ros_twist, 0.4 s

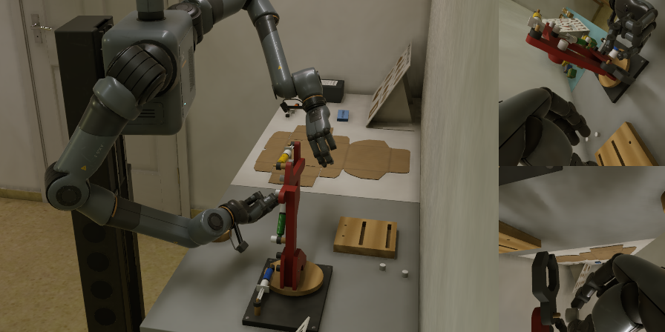R 345 -10 163, 81 40 43, -6 78 -63, 3, tips 17 32 123, 25 59 125, 6 44 66, -13 41 59. L 480 113 222, 41 -8 -91, 11 99 -4, 30, tips 17 -23 123, 26 -70 125, 6 -70 124, -13 -40 66. Base. Camera 370 -1486 907, -6 91 -41, 100 6 -1

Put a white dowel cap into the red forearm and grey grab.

right_twist: {linear: {x: 0.004, y: 0.000, z: -0.001}, angular: {x: 0.00, y: 0.00, z: 0.00}}
right_gripper: {position: 0.000}
right_thumb: {thumb_x: 0.000, thumb_y: 0.000, thumb_z: 0.000}
right_index: {index_x: 0.000, index_y: 0.000, index_z: 0.000}
right_middle: {middle_x: 0.000, middle_y: 0.000, middle_z: 0.000}
right_ring: {ring_x: 0.000, ring_y: 0.000, ring_z: 0.000}
left_twist: {linear: {x: 0.000, y: 0.000, z: 0.000}, angular: {x: 0.00, y: 0.00, z: 0.00}}
left_gripper: {position: 0.030}
left_thumb: {thumb_x: 0.000, thumb_y: 0.000, thumb_z: 0.000}
left_index: {index_x: 0.000, index_y: 0.000, index_z: 0.000}
left_middle: {middle_x: 0.000, middle_y: 0.000, middle_z: 0.000}
left_ring: {ring_x: 0.000, ring_y: 0.000, ring_z: 0.000}
cmd_vel: {linear: {x: 0.000, y: 0.000}, angular: {z: 0.000}}
